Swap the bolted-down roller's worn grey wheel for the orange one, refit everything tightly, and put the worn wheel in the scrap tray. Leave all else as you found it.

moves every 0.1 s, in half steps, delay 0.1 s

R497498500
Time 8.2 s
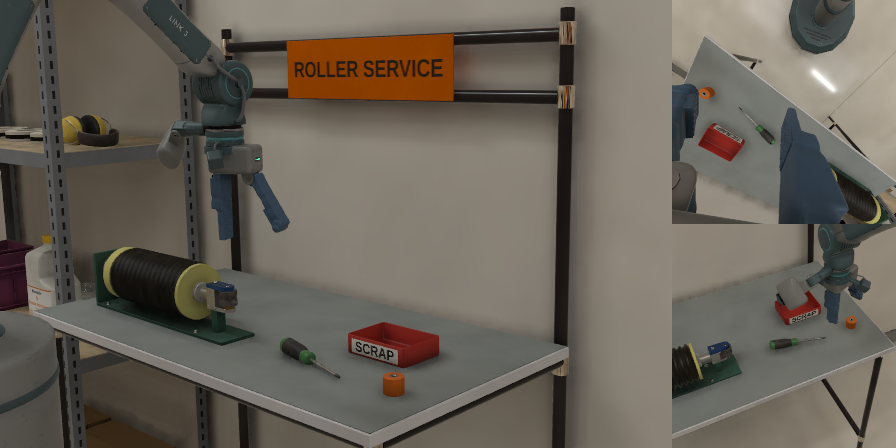C510 R451568628500600500408500539090e398449571

B504501500
B515502500
B529504500
R499500506 B542506500
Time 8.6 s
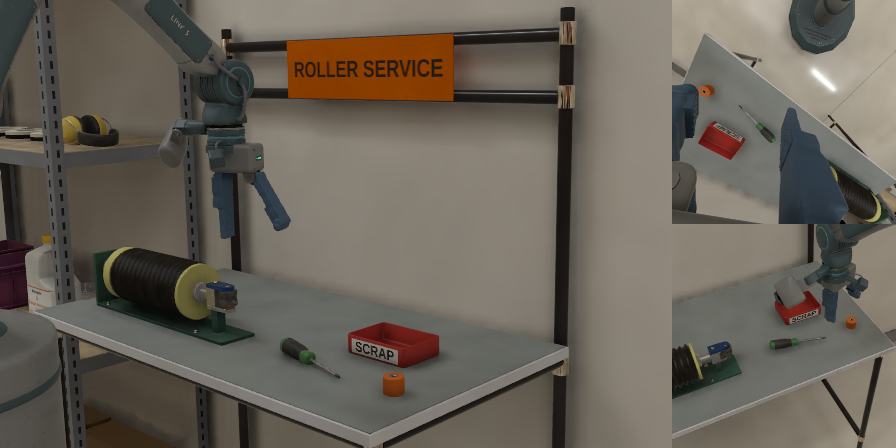C510 R452568631500600500408500539090e399449574

B550507500
B554507501
B552507501
B545506500
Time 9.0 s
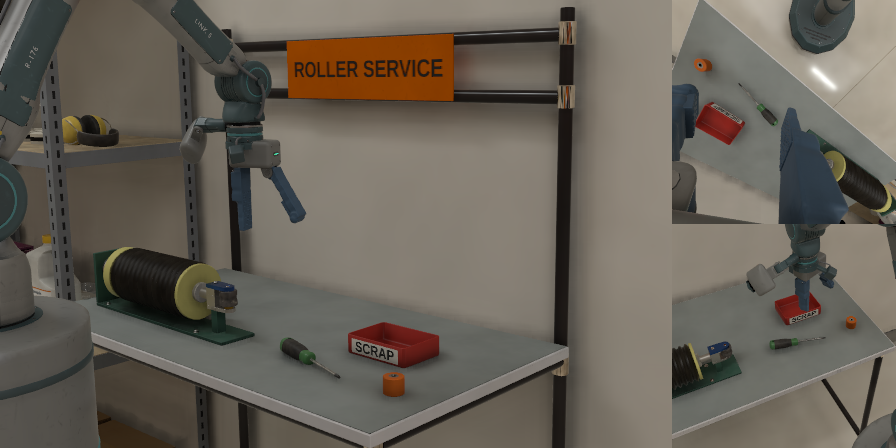C510 R458568653499600499408500538090e404449593

B534505500
B521503500
hold
hold
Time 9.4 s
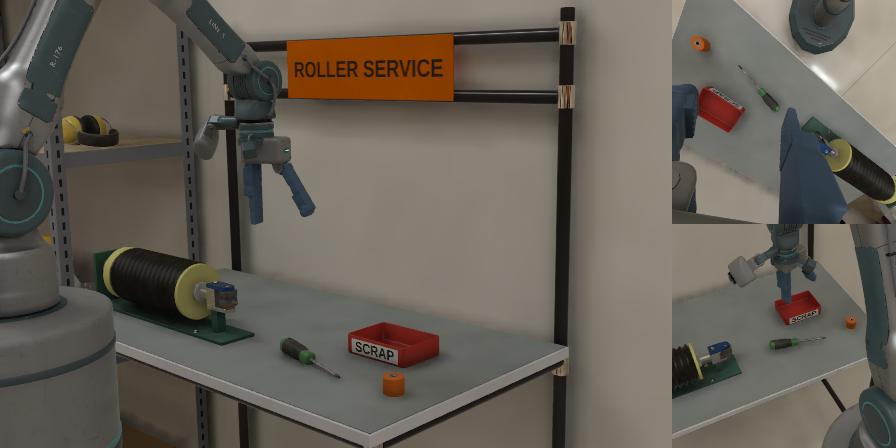C510 R461568665499600499408500538090e407448607

hold
hold
hold
R500510503496494501460
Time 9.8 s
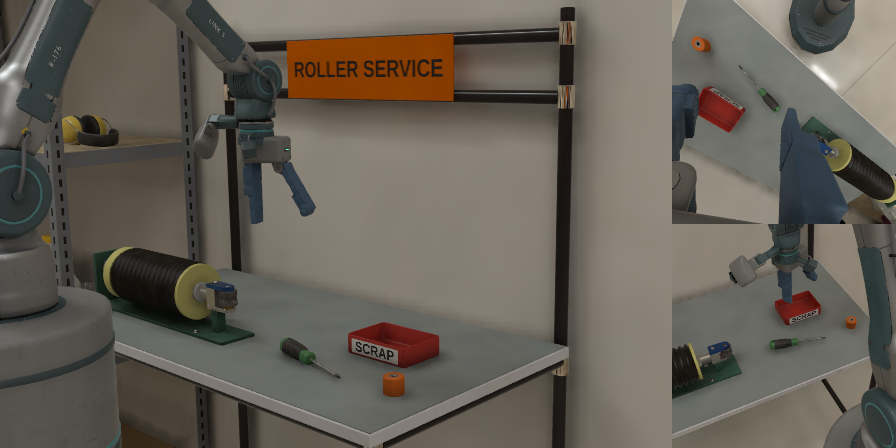C510 R461568665499600500408500538090e408449607

R500524503490486503500
R503552508482472506500
R506576515473460508500
R510598520465450506500
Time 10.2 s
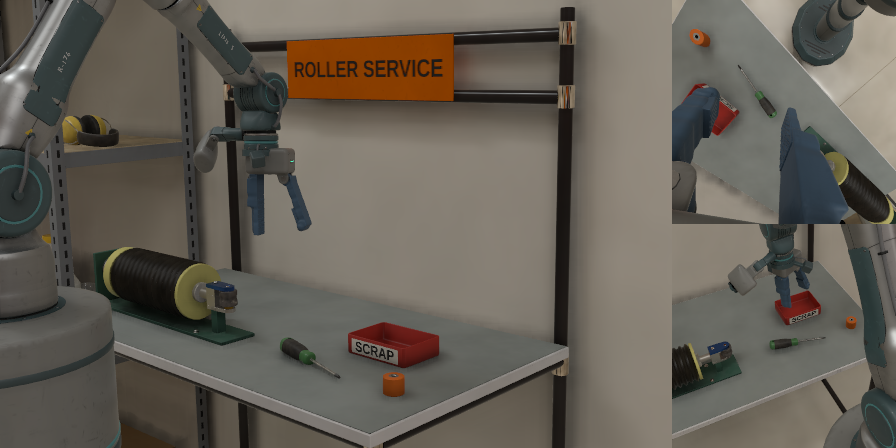C510 R461574665498600492404500528074e412453613

R514606522461444502500
R516610521459442498500
R516608521460442493500
R516602521463444490500
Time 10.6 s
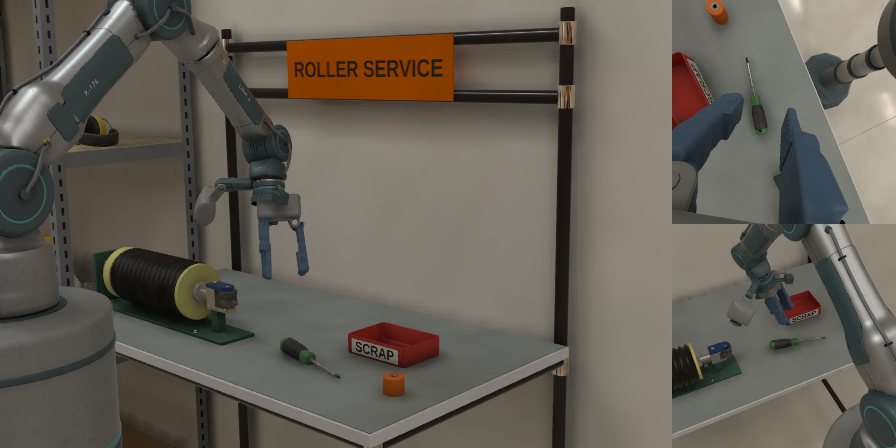C510 R465599671505592461401499485050e421472634

R516590521468450487500
R513574518475458486500
R510558513482468489500
R506536508488478491500
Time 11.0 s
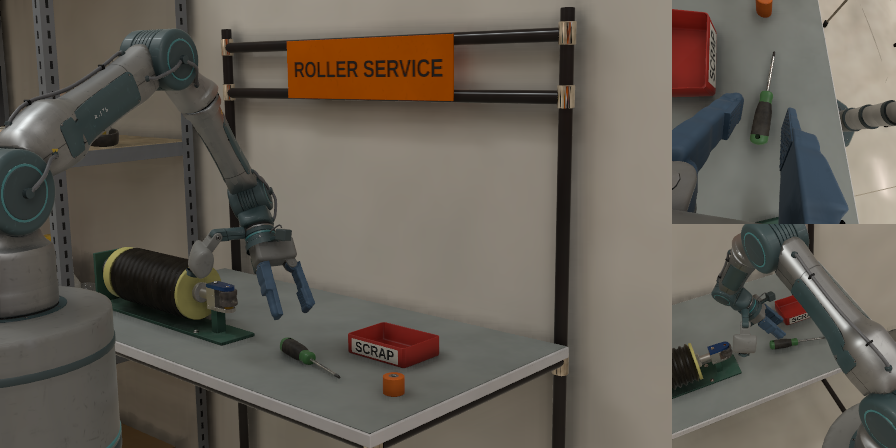C510 R468616675526581448411499455050e420493651

R504520505494486495500
R502508503498492497500
hold
hold
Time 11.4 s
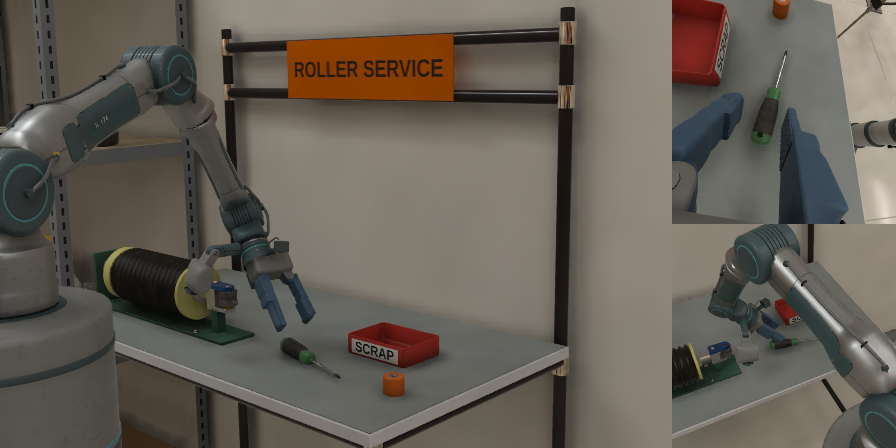C510 R470622676535576446417500445050e419500656

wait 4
R498494497
hold
hold
hold
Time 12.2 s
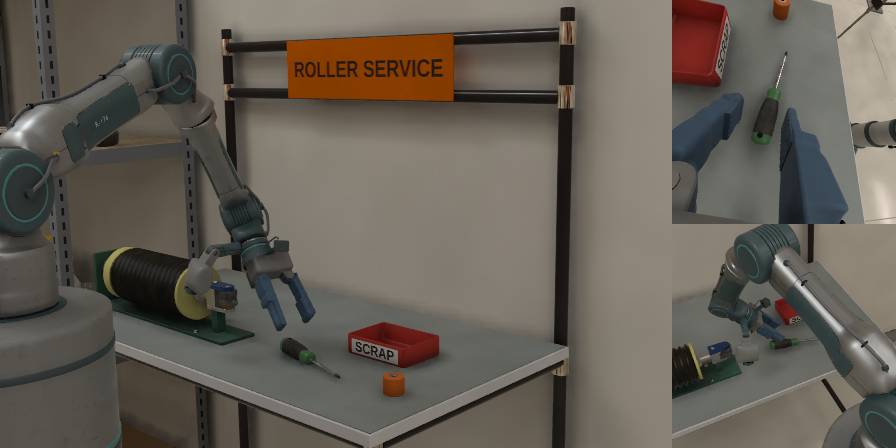C510 R470621676535577446417500445050e418499655

R499508498
R499522498
R500536500500502500500
R501544502
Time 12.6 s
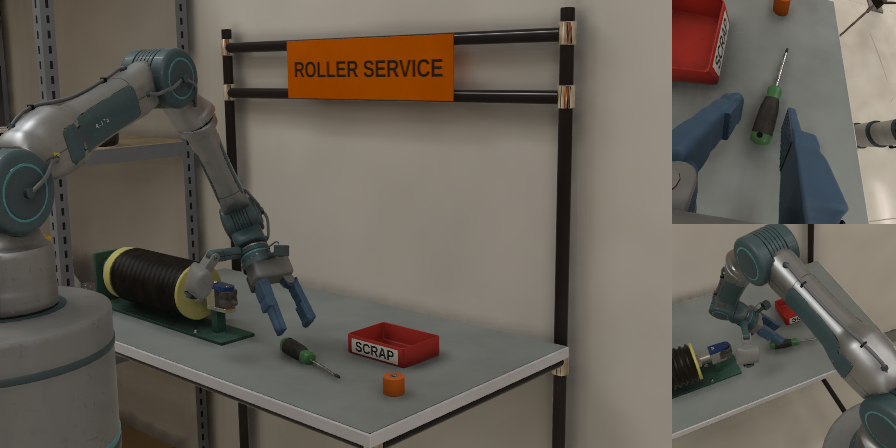C510 R470625676535577446416500445050e419501656

R502544499
R500534497
R499522498
R497512500
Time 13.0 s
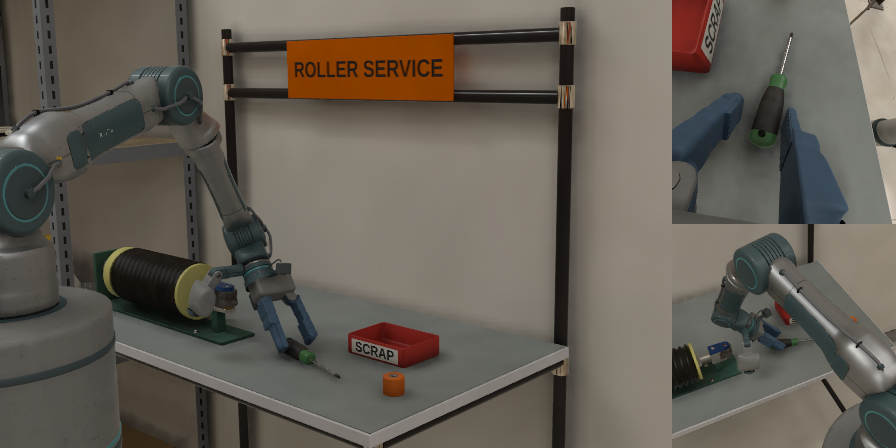C510 R470633676535576446416500446050e420509658

hold
hold
hold
R499498498500500500460
R499498498500500500460
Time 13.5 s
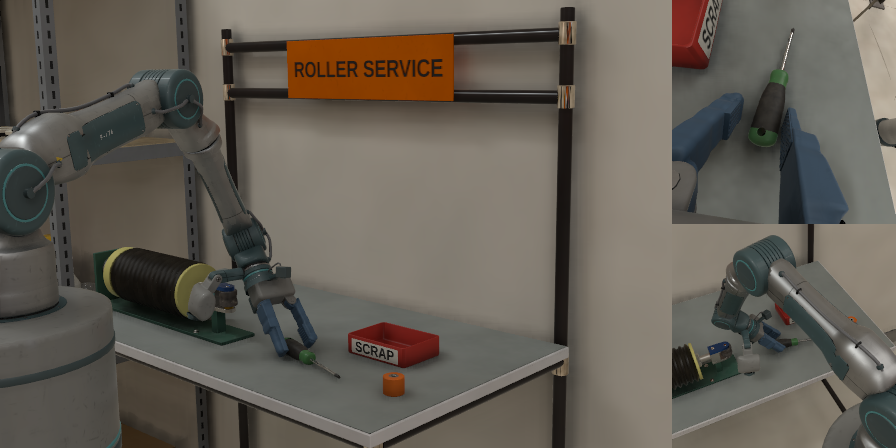C510 R470635677535577446416500446050e420510659

R499498498500500500460
hold
R498496497500500500467
hold
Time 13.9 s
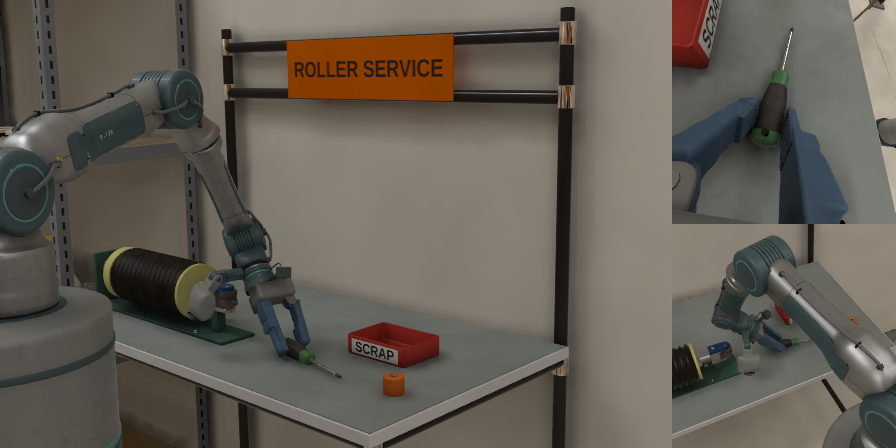C510 R470635677535577446416500446032e421510659

R499496498
R500498500
R500498500
hold
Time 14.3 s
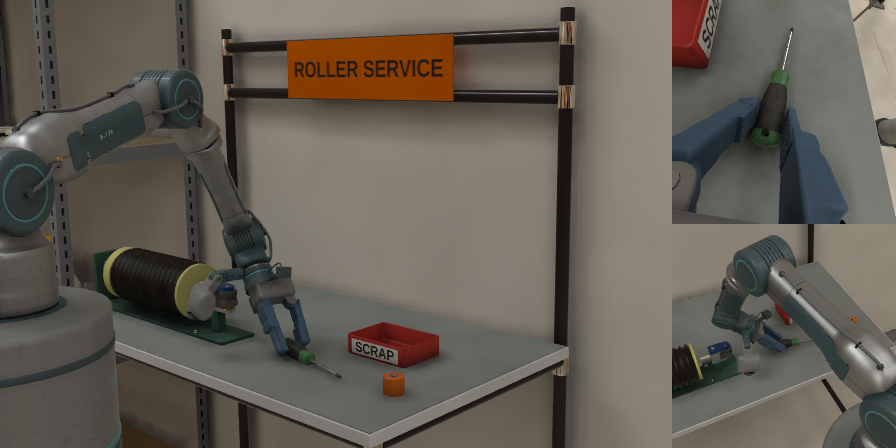C510 R470635677535577446416500446032e421510659

hold
R499488498
R499478496500498500500
R496470485500484500500
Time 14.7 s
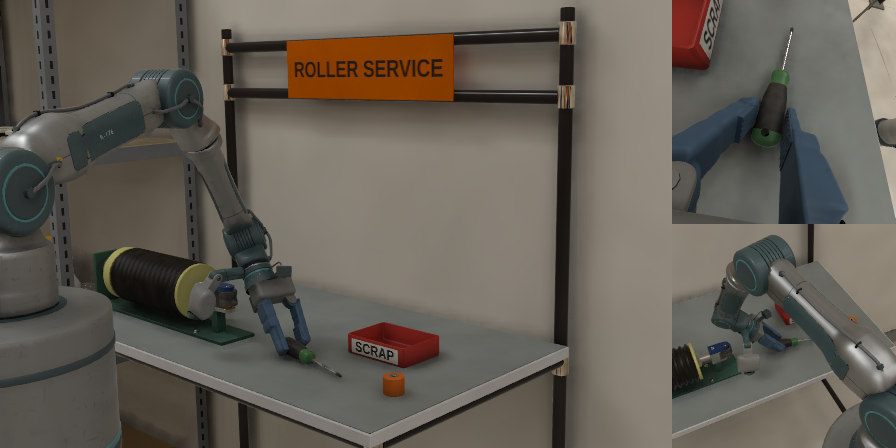C510 R470634677535577446416500445032e421510659

R493470470500464500500
R488480454500442497500
R484494445499430498500
R482512456498446501500
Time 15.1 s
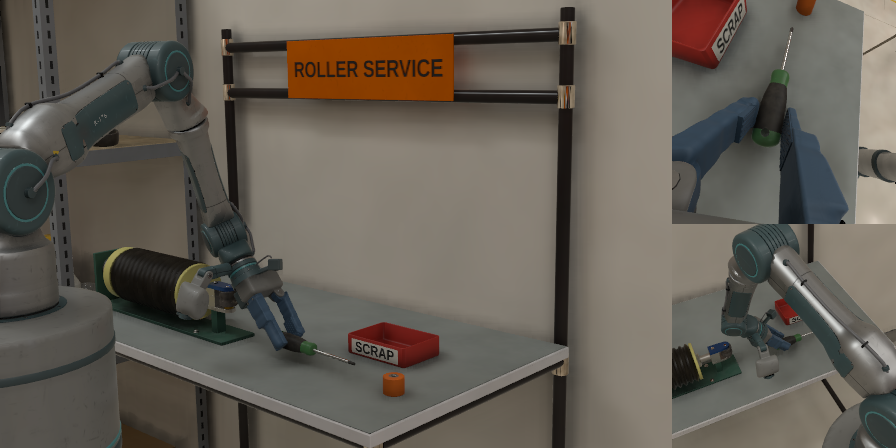C510 R469630670551576460437501422032e417498655

R488522477500472503500
R497524492498490501500
R498516497
R499504498
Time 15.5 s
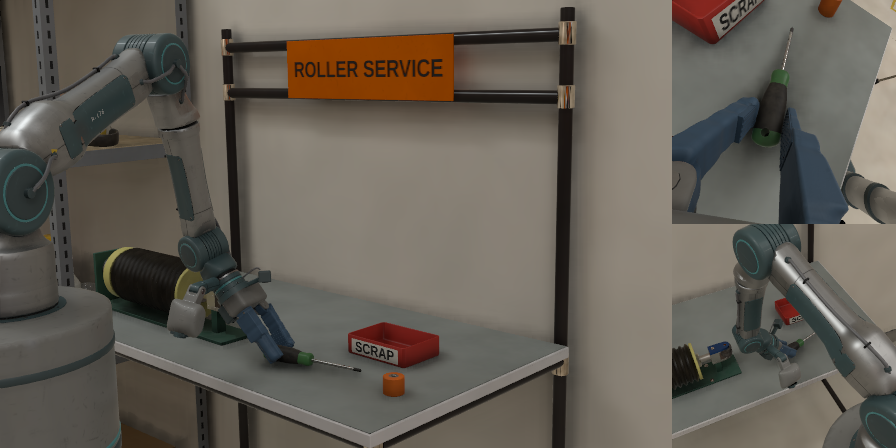C510 R468634666557577470455499411032e416495654

R499498498
hold
hold
R499498498502500499518
hold
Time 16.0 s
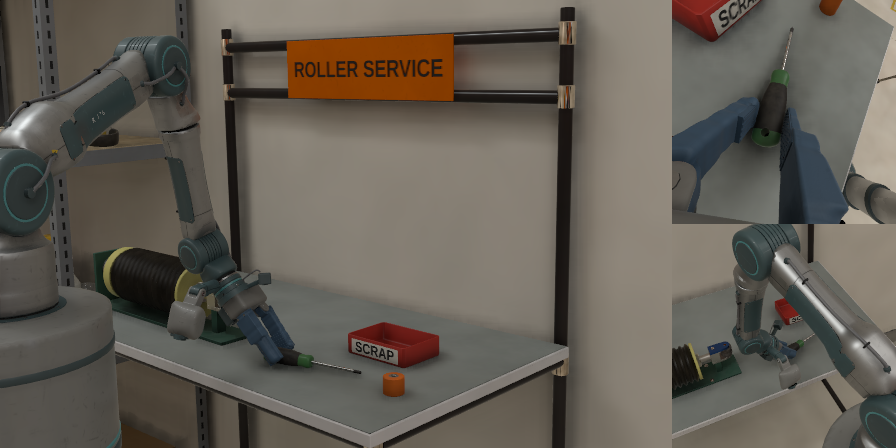C510 R468635666557577471455500411032e416496655

hold
R499496498
R498496497
R496498495
R496498495
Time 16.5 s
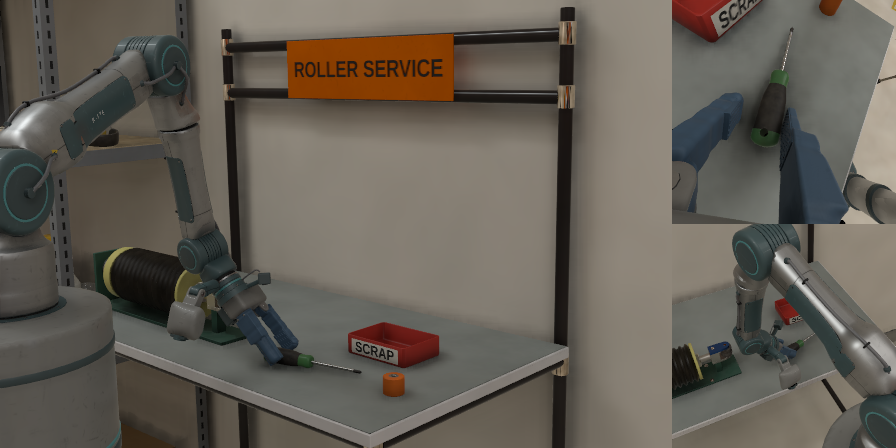C510 R468635666557577471455500411050e416495655

hold
hold
hold
R500496497499500498500
R500496497496500495500
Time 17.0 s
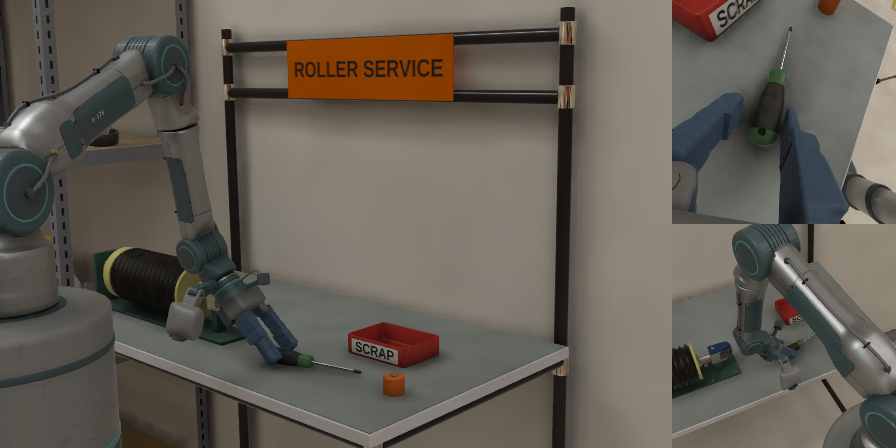C510 R467635665557576471455500411050e416495655

R499494498494500489500
R499494498492500486500
R499494498490500480500
R500496497488500477500
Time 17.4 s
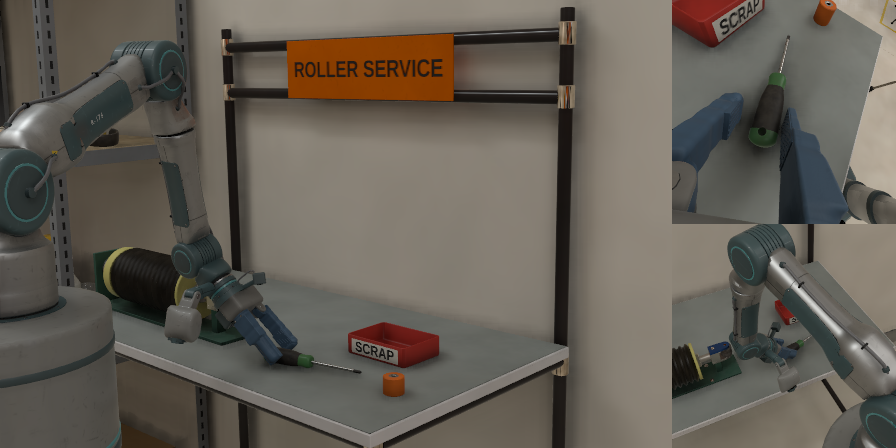C510 R468634665563570467454500411050e414498657

R500498497487500472500
R500498497487500472500
R499500498489500478500
R499500498492500486500
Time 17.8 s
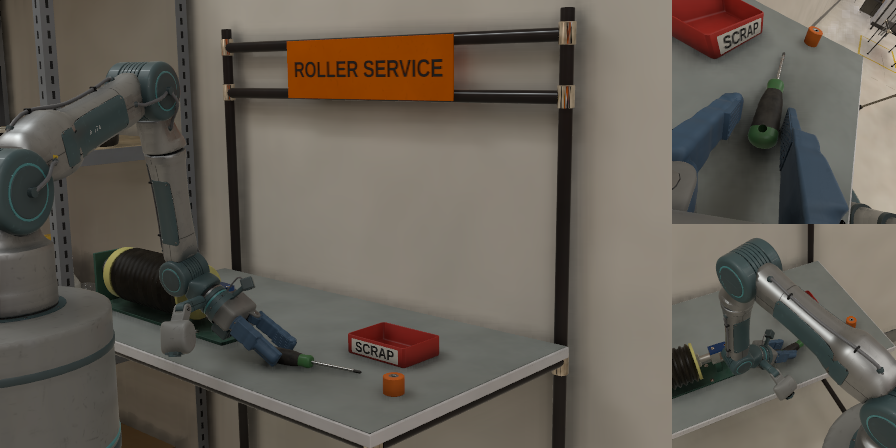C510 R468634665575554462454500411050e410506662

R500498497
hold
hold
hold
R499498498500500500460
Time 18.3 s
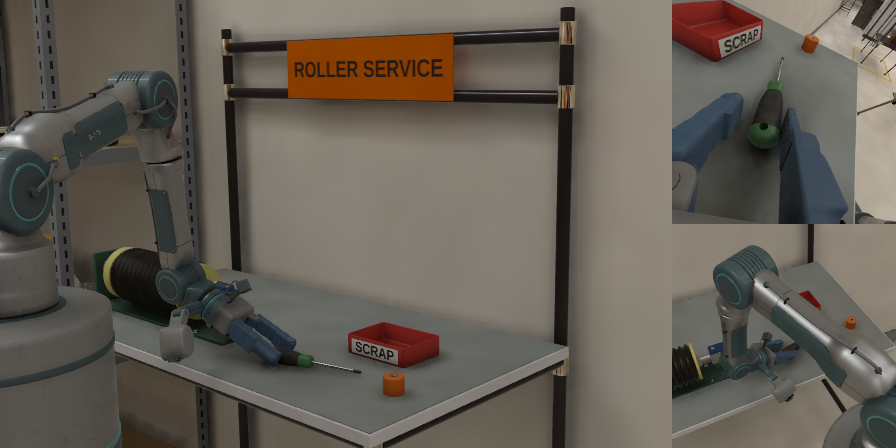C510 R468634665577550460454500411050e409510664

R499498498500500500460
R499498498500500500460
R500498497500500500461
hold
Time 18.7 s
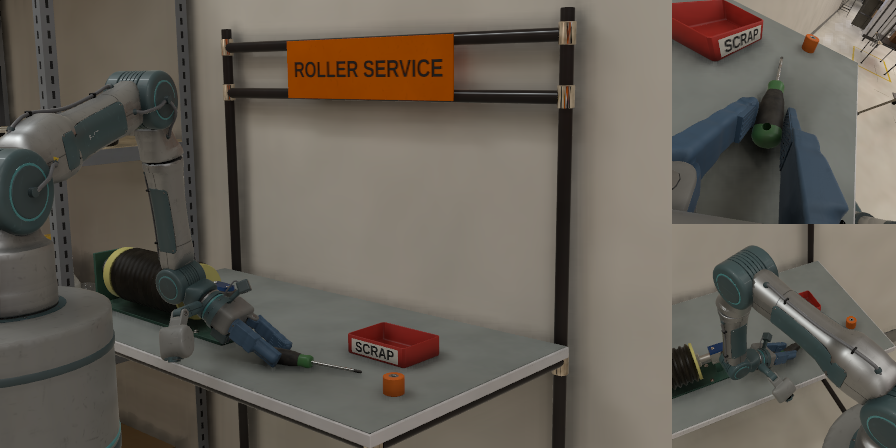C510 R468634665577550460454500411033e409510664

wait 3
R499490498
R499482498
R499468498
R497454502501502502500
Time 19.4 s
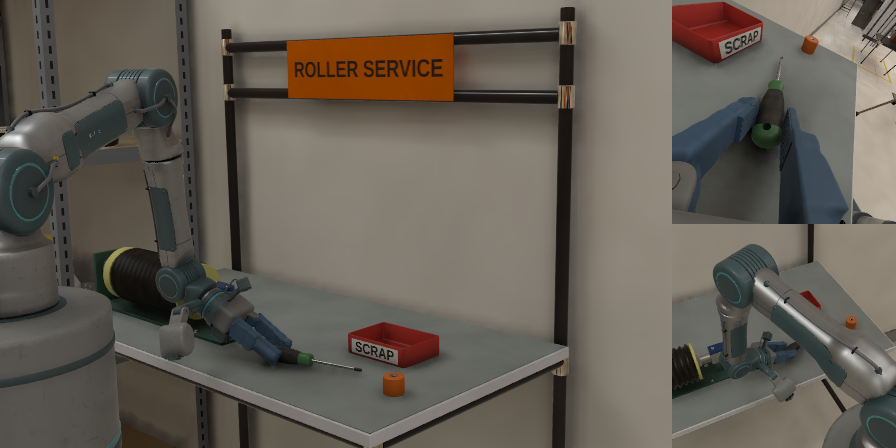C510 R468632665577550460454500411033e409509664

R488436521505508506500
R478422544509518516500
R466406575518530527500
R459394596526540535500
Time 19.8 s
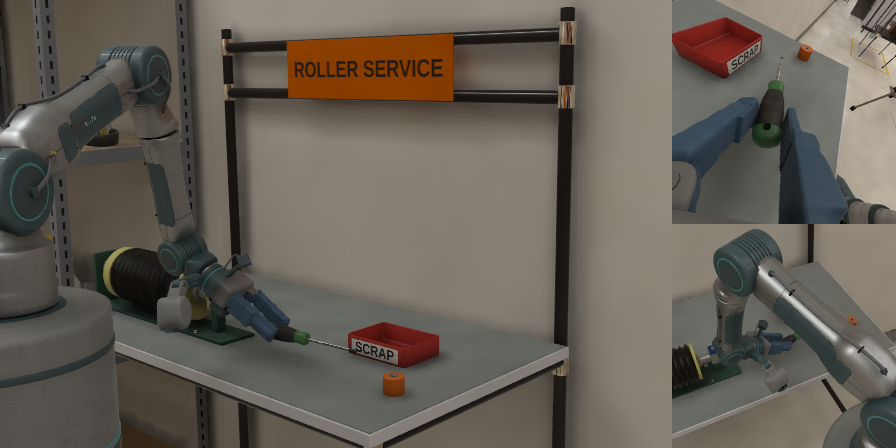C510 R465621669571556458449500414033e406497660

R457384607536546541500
R460380607541550542500
R465382596547554540500
R467388582552554539500
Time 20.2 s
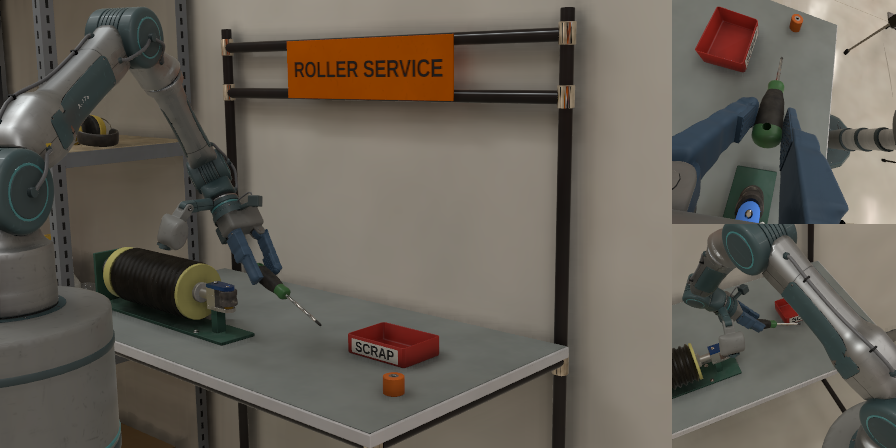C510 R456598690537582456424499435033e406482651

R467392562557554532500
R463398548558554527500
R454406532560554520500
R443416520562554516500
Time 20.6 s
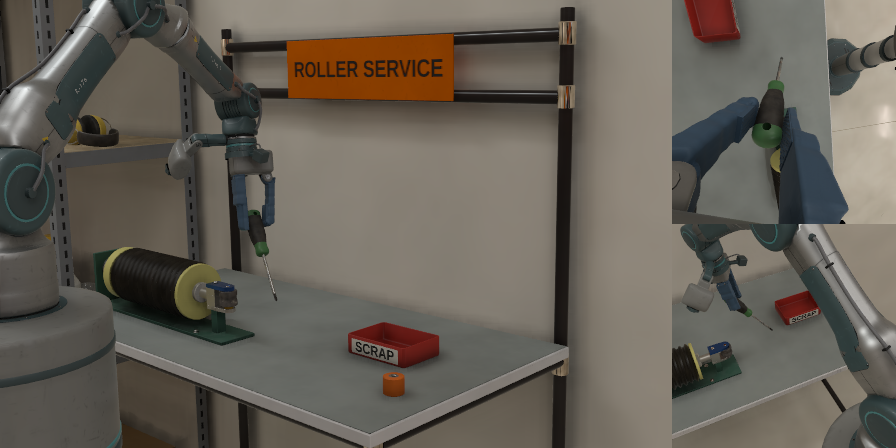C510 R449576704503599484405497468033e409469638

R433426510561552512500
R427440502558550507500
R432460499548542501500
R440480497536532498500
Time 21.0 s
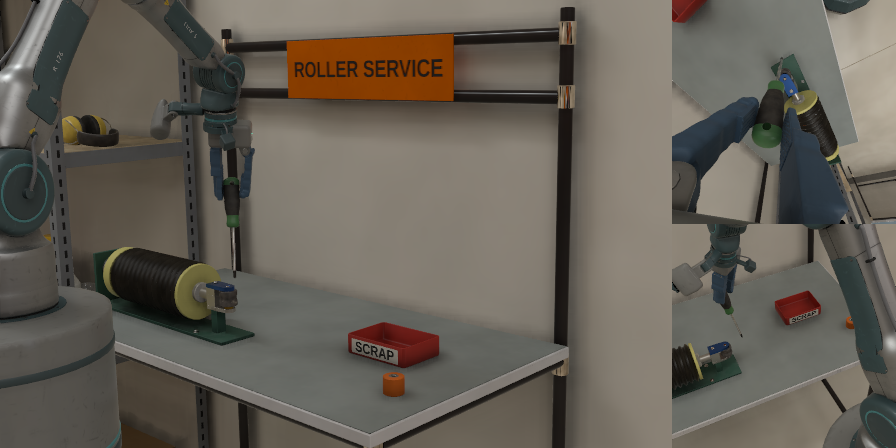C510 R436561708496596528400495503033e399450617

R460498497523520498500
R478510497512512499500
R490514497
R498510497
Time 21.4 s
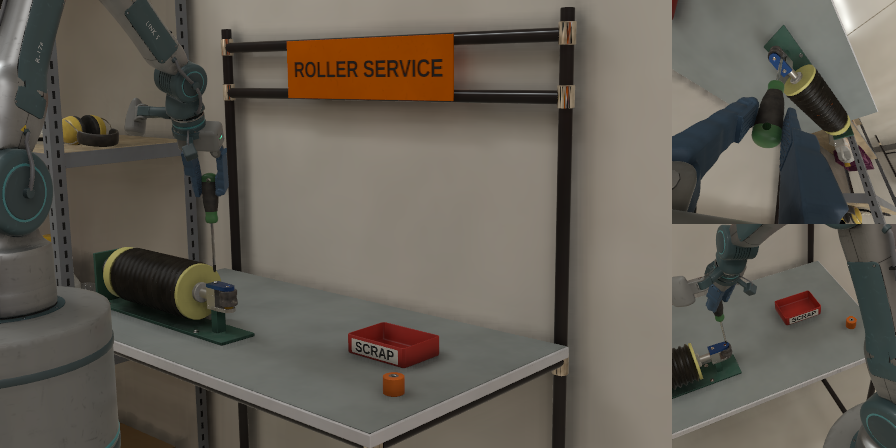C510 R427560707504589545402494519033e392445609

hold
R499498496502500499500
hold
hold
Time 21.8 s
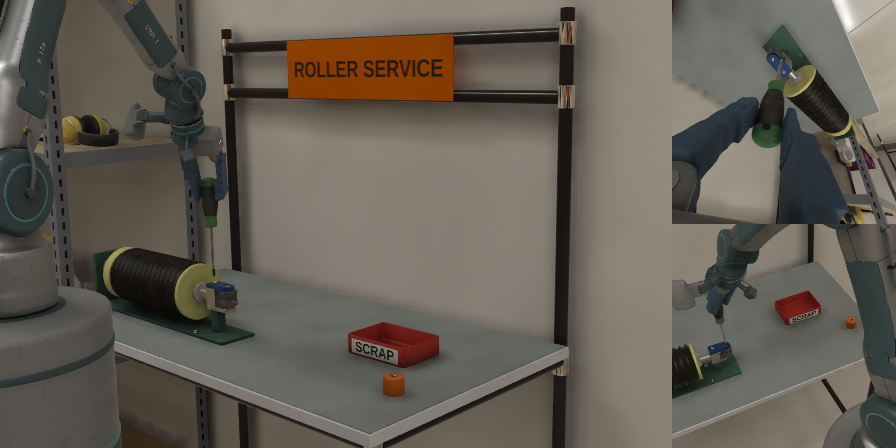C510 R427562707504589546402494519033e393445609

hold
R500498503500514500500
R500498507501528502500
R498498511501538502500
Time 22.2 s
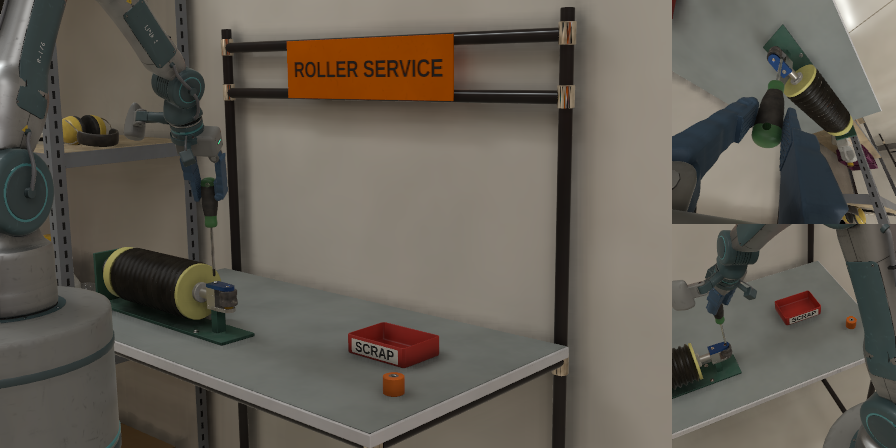C510 R427562707506589545403494523033e392445609

R500500513500542500500
R501500514500546500500
R501500514500550500500
R505500514501556502500
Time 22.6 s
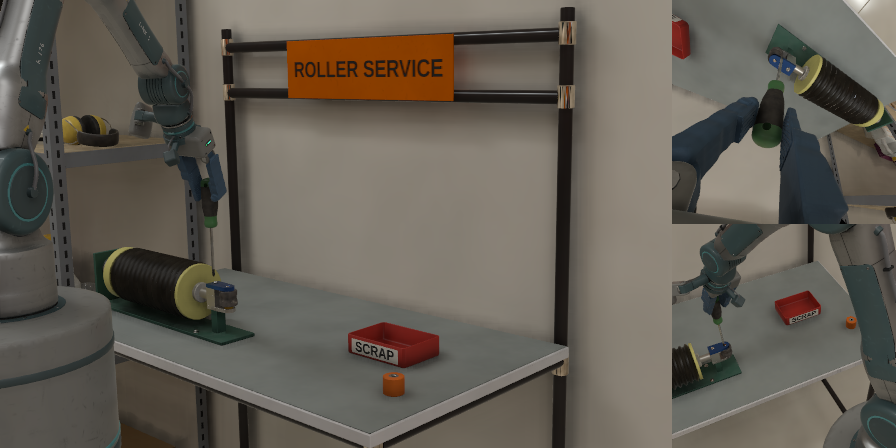C510 R427562710519589541414494551033e390446613

R508500514501560502500
R512502516500570500500
R517502520500588500500
R521502522500604500500
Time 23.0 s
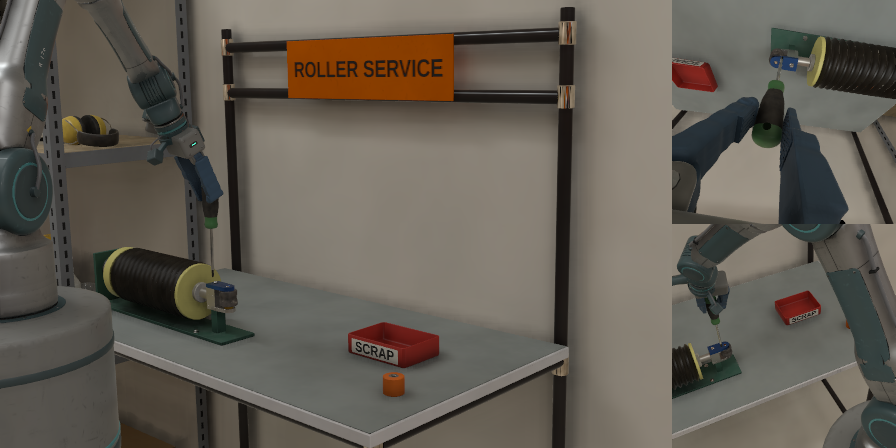C510 R429563714534590529445494583033e388449620

R522504519500612500500
R522504513500612500500
R523504508502612499500
R522502503502610499500
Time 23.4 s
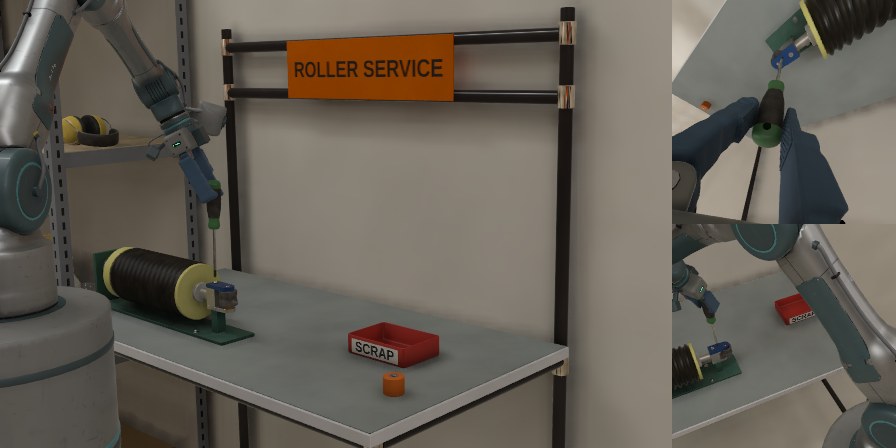C510 R433564718543590496520495598032e389462638

R517504500500602500500
R512502496500586500500
R508502494500560500500
R504498495500536500500
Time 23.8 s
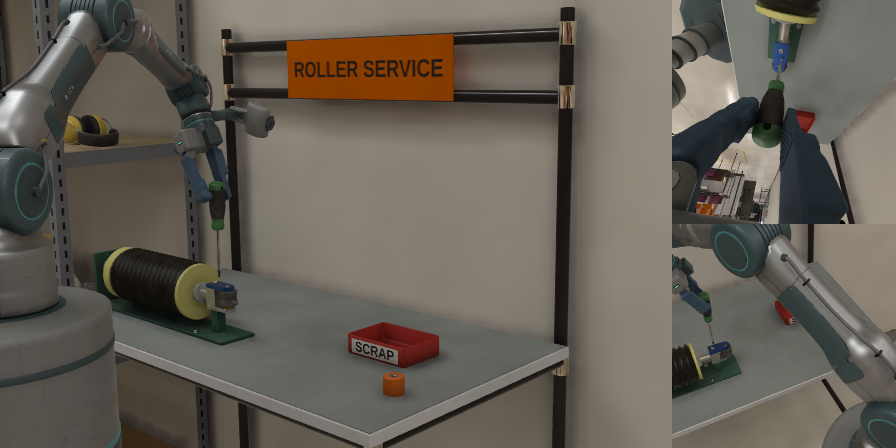C510 R437565719529590468581494558032e396477651

R502498496500516500500
hold
hold
hold
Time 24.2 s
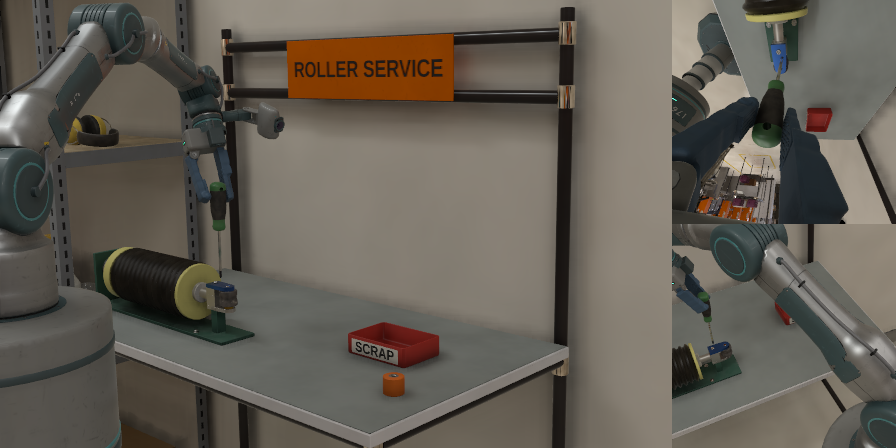C510 R438565719524590464590494544032e398481653

hold
R487496500499500498500
R477496502496500498500
R480500503496500498500
R493506500
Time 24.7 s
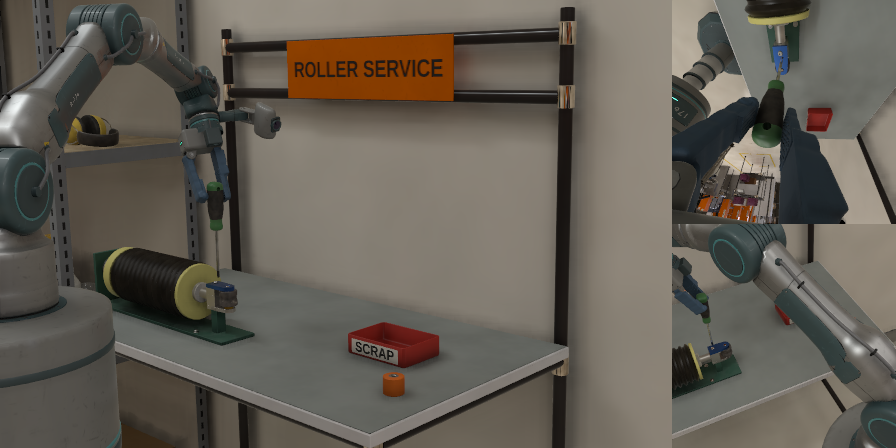C510 R435565719525589462589494544033e397482654

R499510496
R501508494500498500500
R498506494500486500500
R494506495500470500500
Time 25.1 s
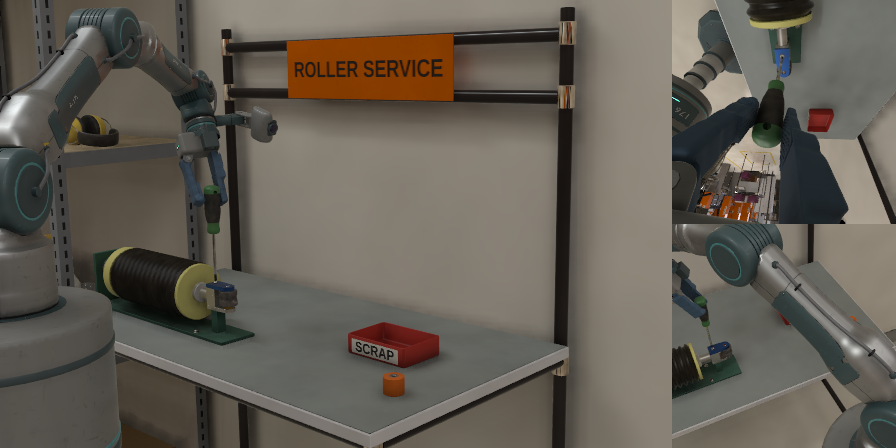C510 R434567720525589462589494545032e396483655

R490504497500448500500
R490502500500426503500
R490504503500414503500
R488504501500412503500
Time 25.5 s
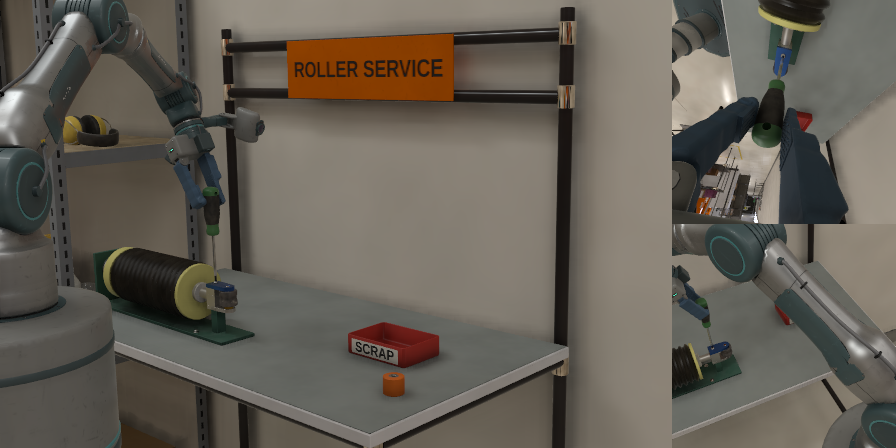C510 R433568720538589473568493573032e391475650

R488504501498412504500
R488504501497412502500
R487504500497412502500
R486504498497412502500
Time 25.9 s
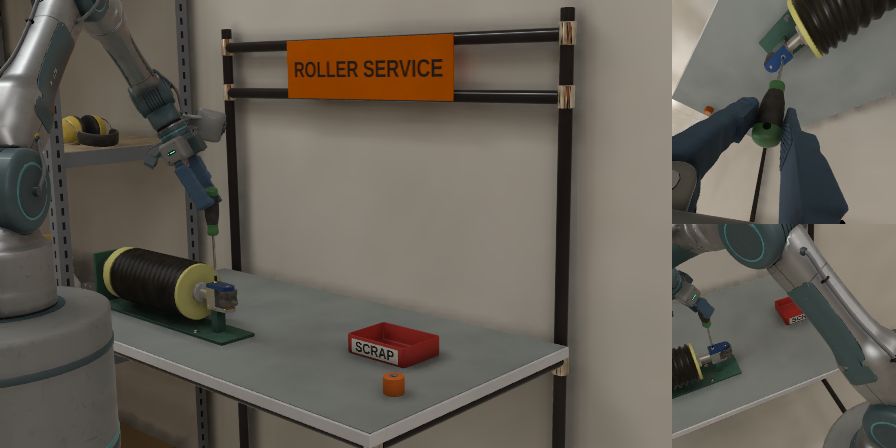C510 R431568721547588502510493599032e387462639

R489504496497412502500
R488504494498414501500
R491502494498422501500
R492502493497430500500
